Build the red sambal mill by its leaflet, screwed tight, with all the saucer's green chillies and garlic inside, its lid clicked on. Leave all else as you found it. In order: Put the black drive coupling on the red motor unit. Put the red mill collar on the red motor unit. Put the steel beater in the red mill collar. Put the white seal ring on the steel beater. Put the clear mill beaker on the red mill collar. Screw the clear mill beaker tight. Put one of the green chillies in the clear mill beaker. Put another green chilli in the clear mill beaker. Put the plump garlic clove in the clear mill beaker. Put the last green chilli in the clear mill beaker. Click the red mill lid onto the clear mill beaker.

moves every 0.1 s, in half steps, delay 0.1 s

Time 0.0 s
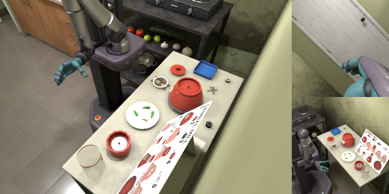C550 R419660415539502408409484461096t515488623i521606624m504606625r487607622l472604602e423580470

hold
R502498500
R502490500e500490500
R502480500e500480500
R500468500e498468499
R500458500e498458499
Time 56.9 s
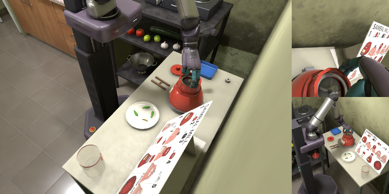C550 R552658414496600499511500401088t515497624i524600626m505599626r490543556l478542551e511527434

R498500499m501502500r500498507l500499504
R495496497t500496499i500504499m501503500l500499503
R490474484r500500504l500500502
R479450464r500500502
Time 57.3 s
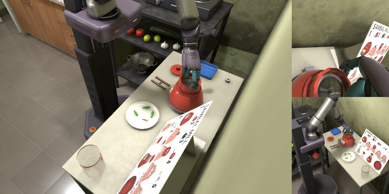C550 R552658414496600499511500401096t515490624i524604625m506605626r490540563l478540556e511527434

R458432430r500500502l501500502
R436428400r500500502
R418434378l500500502
R406440369500498500500
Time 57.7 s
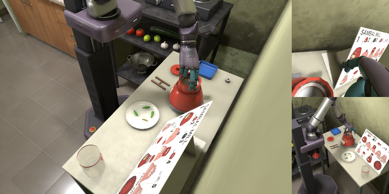C550 R546649403496600500511500401096t515488623i524605624m507606626r490540565l479540558e502520433

R397448367500494500500
R391454368500490498500
R384460372500484498500
R378464376500482498500l501499501e416478484
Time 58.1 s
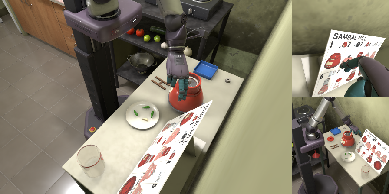C550 R533642385496600500513500401096t515488623i524605624m507606626r490541566l478540559e488514431

R373468379501480498500e419484481
R368472382501478498500e420492475
R365480387500476498500e416498467
R360484393500476498500e401508457
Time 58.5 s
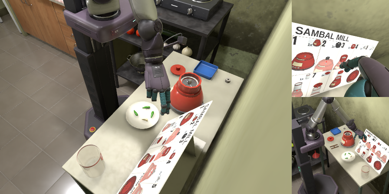C550 R512637363498600500525501403096t515488623i524605624m507606626r490541566l479539560e475511428

R355494398500476500500e382518449
R352500403502476500500e369526446
R349508408500476498500e363538447
R346518412500476498500e366546449
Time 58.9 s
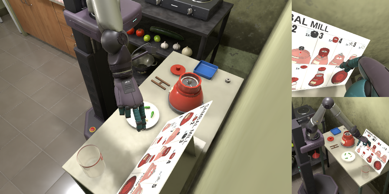C550 R490636347498600500538501407096t515488623i524605624m507606626r490541566l479539560e459513421

R346532421500476498500e370558450
R348548426499476496500e374570449
R357572439499476496500e377588446
R373596451500478498500e384602446
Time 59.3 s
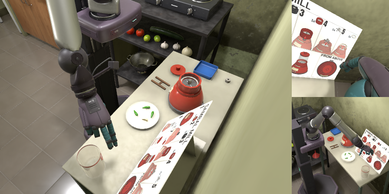C550 R467641334499600500550501413096t515488623i524605624m507606626r490541566l479539560e440520413

R403614466500482498500e394610448
R436616481500486498500e412610454
R463588493498490499500e441580469
Re467548483
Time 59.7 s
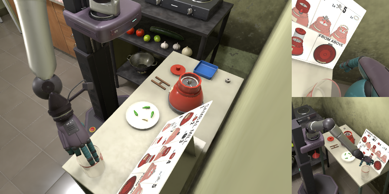C550 R452658329500600501558500419096t515488623i524605624m507606626r490541566l479539560e424536405

R494518501498498500500
hold
hold
hold
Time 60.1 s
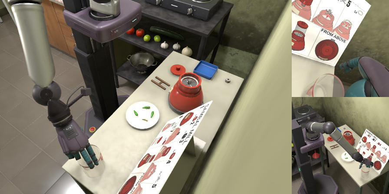C550 R450662328500600500559500420096t515488623i524605624m507606626r490541566l479539560e420542403

hold
hold
R503498503
hold
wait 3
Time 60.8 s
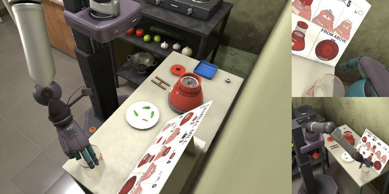C550 R451662329500600500559500419096t515488623i524605624m507606626r490541566l479539560e420542403

R501522504t500503501i500498501m500499500
R501546504t500508502i499496501m500496500r500500498l500501498
R500564502t500502501i500499501m500499500r499500500l500501500
R502562501t500499500m500499500r500500501
R502544501m500501500l500500501
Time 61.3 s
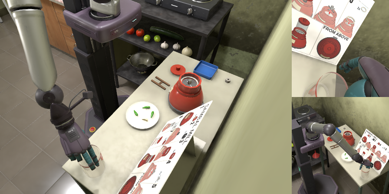C550 R451668329500600500559500419095t516493625i524602625m506604626r490541565l479539559e418546401

R500524502
hold
hold
hold
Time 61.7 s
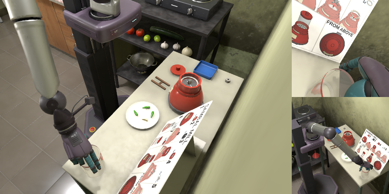C550 R451673328500600500559500419096t516490624i524602625m506604626r490541566l479540560e416551400

hold
R500500502t499507501i500497500m500496500
Ri500497500
Ri500500499m500496500
Rt500500499i500506498m500496500
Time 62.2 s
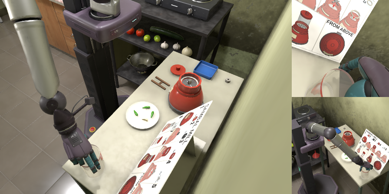C550 R451673328500600500559500419093t515493624i524600626m506603626r490541566l479540560e415552400

R499500504t500499500m500496500
Rm500496500
Rm500496500
Rm500495500
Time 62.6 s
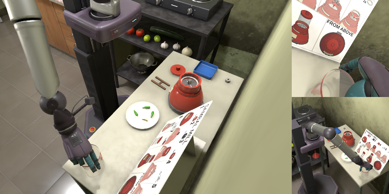C550 R451674329500600500559500419089t515494624i523600626m506597626r490541566l479540560e415552400

Rm500495500
Rm500495500
Rm500495500
Rt500507501i500501500m500497500r500500499
Rt501522502i500493502m500491499r500500497l500500498
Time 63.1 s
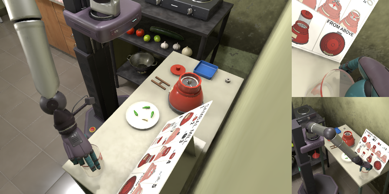C550 R451674329500600500559500419086t515494624i523600626m506591626r490541566l479540560e415552400

Rt501536501i499486503m500485498
Rt501536499i499484503m500482497r500500497l501500497
Rt501535498m500479497r500500497
Rl501501498
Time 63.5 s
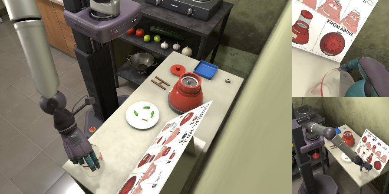C550 R451674329500600500559500419079t515500625i524596627m506591625r490540563l479540557e415552400

Rr500500497l500500498
Rl500500498
R500496502r500500497l500500498
R500478502
R500460502t500535498r499501497l500501498
R500458502
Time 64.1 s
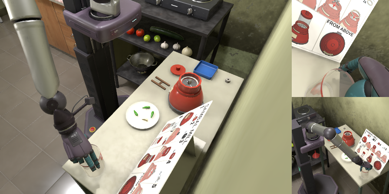C550 R451674329500600500559500419078t516500625i524596627m506591625r491540559l479540554e415551400

hold
Rr500501499l500501498
hold
hold
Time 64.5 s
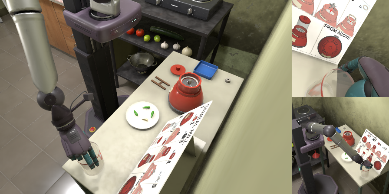C550 R451668329500600500559500419078t515500625i524596627m506591626r490541557l478541552e417547401

R522480521500484500500r500502499
R545462540500466500500
R576446564500446500500
R592438580500432500500
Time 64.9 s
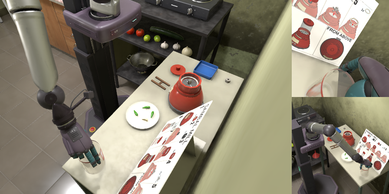C550 R453667331500600500564500423078t515500625i524596627m506591626r490543556l478542551e418545402

R600438588500422500500
R600440588500418500500
R598444587500416500500
R595446586502416500500
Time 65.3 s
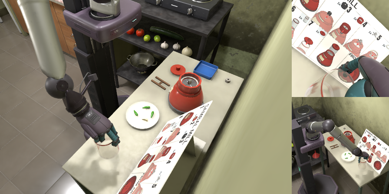C550 R468657343500600500588500453078t515500625i524596627m506591626r490543556l478542551e422537405

R591450583502416500500
R590452581502416500500
R588454579500416500500
R587454577500416500500
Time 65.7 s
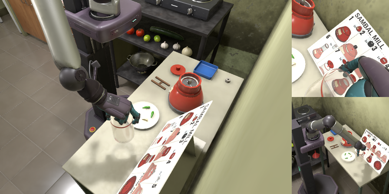C550 R481650354500600500600500490078t515500625i524596627m506591626r490543556l478542551e429532405

R587454577500416500500
R585456578502416500500
R585458576502416500500e568490491
R585460576502416500500e572494490
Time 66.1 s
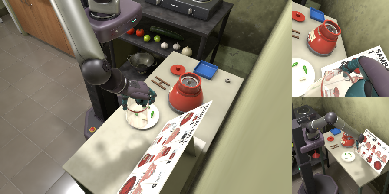C550 R496643367500600500592500540078t515500625i524596627m506591626r490543556l478542551e437530405

R585460576500416500500e574496490
R587460577500416500500
R588462579500416502500
R588462579500416502500
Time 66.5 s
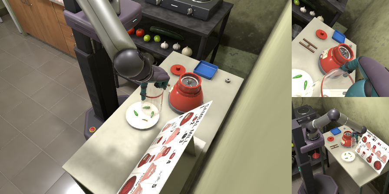C550 R509637378500600500565500576078t515500625i524596627m506591625r490543556l478542551e448529403

R590464581502416500500
R592466582502418500500
R595468586502418500500
R600470588500416500500
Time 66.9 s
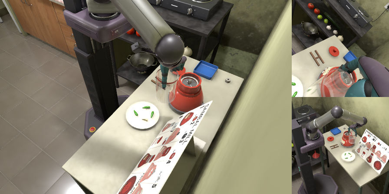C550 R523632390500600500525500597078t515500625i524596627m506591626r490543556l478542551e460530402

R606474593500416500500
R608484597500418500500
R601508592500422500500t502535498i499488501
R588530581500430500500
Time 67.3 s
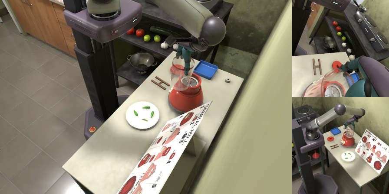C550 R540628404500600501480499598078t515500625i524596627m506591626r490543556l478542551e477533402

R559534555500452500500
R532522531m500482497
hold
hold
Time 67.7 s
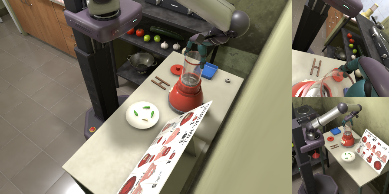C550 R551632414499600501452499588079t515498625i524595627m506589626r490543556l478542551e491539404

hold
hold
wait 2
Rt503537498i498490501
R496498499
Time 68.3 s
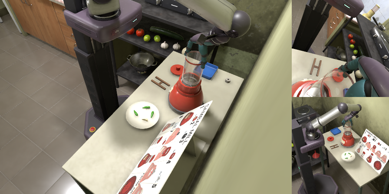C550 R552632414500600501451499587079t515498625i524595627m506589626r490543556l478542551e492540404

hold
R496498499
hold
hold
hold
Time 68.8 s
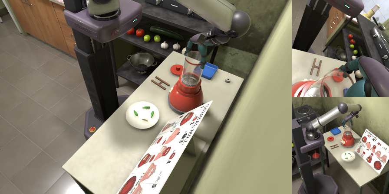C550 R551632414500600501451499587079t516498625i523596627m506589626r490543556l478542551e492540404

R496502501
R496504501
R496506501t501537498
R496506501
R498508500
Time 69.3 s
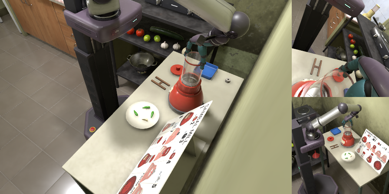C550 R551633414500600501451499587079t516498625i523596627m506589626r490543556l478542551e492540404

R498510500
R498512500
R498512500
R498514500
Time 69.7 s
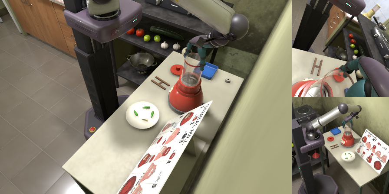C550 R551635414499600501451499587079t516498625i523596627m506589626r490543556l478542551e492541403

R498498500
hold
hold
R496498499t500537499
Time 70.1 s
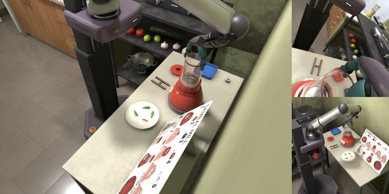C550 R552635414499600500451499587079t515498625i523596627m506589626r490543556l478542551e493541403

hold
hold
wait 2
R497496503502498500500
R497500505
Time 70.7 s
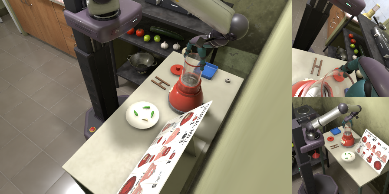C550 R551635414500600501451499587079t514498625i523596627m506589626r490543556l478542551e492541403

R497504505
R497508503
R498508500
R498510500
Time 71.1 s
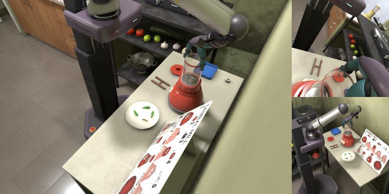C550 R551635414500600501450499587079t514498625i523595627m506589626r490543556l478542551e492541403

R498510500
R499512502
R499512502
hold
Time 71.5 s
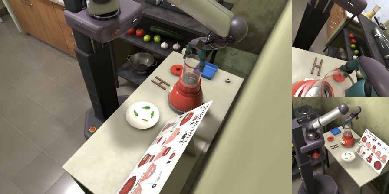C550 R551637414500600501450499587079t514498625i523595627m506589626r490543556l478542551e493542403

R497504503t502538499m500483498
R499498502
hold
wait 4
R497500503500508500500
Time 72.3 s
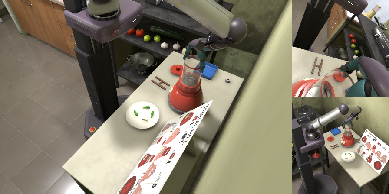C550 R551638414500600501450499587079t514498625i523595627m506589626r490543556l478542551e493543402

R497506505500522500500
R497512505500536500500
R499514504500544500500
R499514504500554500500
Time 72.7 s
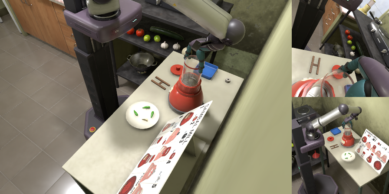C550 R551638414500600501460499592079t514497625i523595627m506588626r490543556l478542551e492542402

R499510504500570500500
R499508502500584500500t503538498i499492501
R499508502500594500500
R499508502500598500500
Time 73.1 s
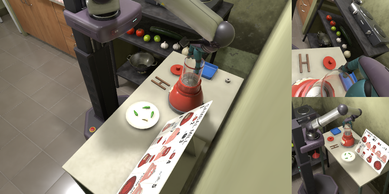C550 R552638414500600501496499600079t514498625i523595627m506588626r490543556l478542551e486539401

R499506502500600500500
R499506502500602500500
R499506502500602500500
R499508502500602500500
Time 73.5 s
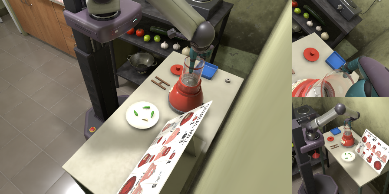C550 R552638414501600501546499589079t514498625i523595627m506588626r490543556l478542551e476533402

R499506502500600500500
R498506500500600500500
R498508500500600500500
R498508500500602500500
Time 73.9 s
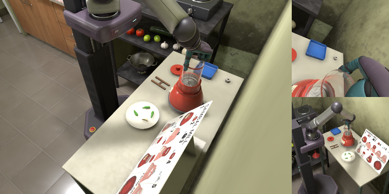C550 R552638414501600501585499553079t514498625i523595627m506588626r490543556l478542551e469526407

R496506501500602500500
R496506501500602500500
R496508501500600500500
R496508501500600500500
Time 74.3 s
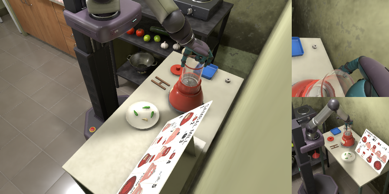C550 R553638414502600500600498502079t514498624i523595627m506589626r490543556l478542551e468520413

R496508501500600500500t505538499
R496506501500600502500
R494508501500600502500
R494508501500602502500
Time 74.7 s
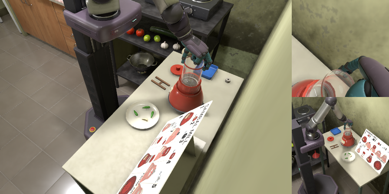C550 R553638413502600500587499451079t514498625i523595627m506589626r490543556l478542551e475515422

R494508501499602502500
R494508501499602502500
R494508501500600502500
R495508503500600502500
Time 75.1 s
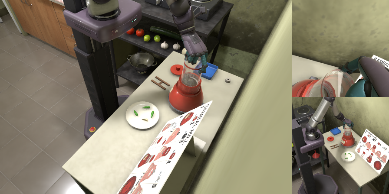C550 R552638413501600499550498413079t514498625i523595627m506589626r490543556l478542551e486513430

R495508503500600502500
R493508504500600502500
R493508504500600502500
R493508506502600501500
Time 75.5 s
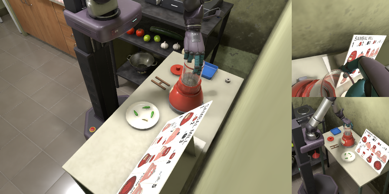C550 R552638413501600499499499400079t515498625i523595627m506589626r490543556l478542551e495517431

R495508505502602501500
R495508505502602501500
R495508505502600501500
R495508505502600500500
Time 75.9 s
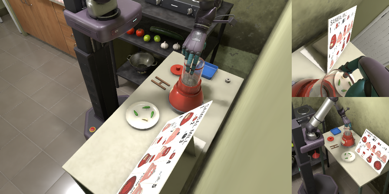C550 R551639413500600499448499414079t516498625i523596627m506589626r490543556l478542551e503523430

R495510505502600500500
R495508505502600500500
R497508505502600500500t501538498i498491501
R497508505502588500500
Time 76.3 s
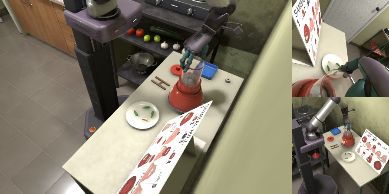C550 R551639413500600499416499447079t516498625i523596627m506589626r490543556l478542551e508529427

R497508505502560500500
hold
hold
Rt499538498
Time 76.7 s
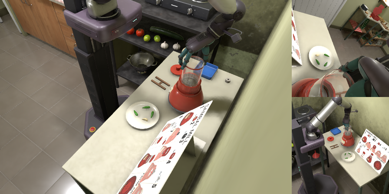C550 R551639413499600500402499482079t516498625i523596627m506589626r490543556l478542551e510533425

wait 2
R499500502500500500500t499521501i499495501m501491499
Rt500502500i500499500m500499500
R497498503t500498500i500502499m500502500
R497496503t500496500m500504500
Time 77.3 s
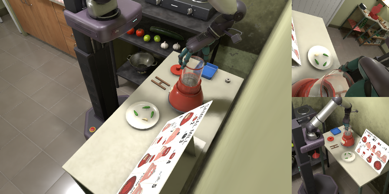C550 R551639413499600500401499483080t516498625i523596627m506589626r490543556l478542551e510533424

R499488502t500493499i500504499m500514500r500499502l500499501
R499482502t499492498i500508498m500516499r500498504l500499503
Ri500510497m500512499r500496505l501498506
Rt499497499r500498506l500499504
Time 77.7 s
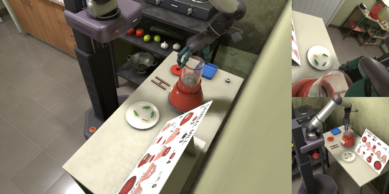C550 R551637414499600500401499483096t516489623i523600626m506604626r490542558l478541552e509532425

Rt499500500r500500504
Ri500501500r500501503l500500502
Rr500500502
Rr500500502
Rr500500502l501500502
